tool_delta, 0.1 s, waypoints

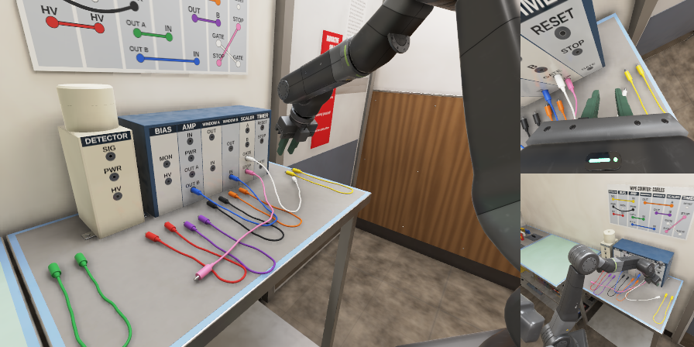R 88 230 806, -23 87 44, 89 1 45, 28. Base. Camera 345, 1 36 93, 100 -3 0

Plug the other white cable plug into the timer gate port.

R491530506492500512500 B500500500
